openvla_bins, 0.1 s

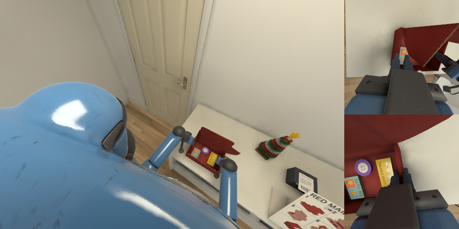R 348 340 816, 21 30 93, 84 43 -33, 13. L 137 203 829, 43 45 78, 79 23 -57, 14. Base. Camera 912, 0 -60 -80

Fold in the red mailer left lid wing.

128 128 128 128 128 128 0 126 130 126 138 119 131 59 128 128 128
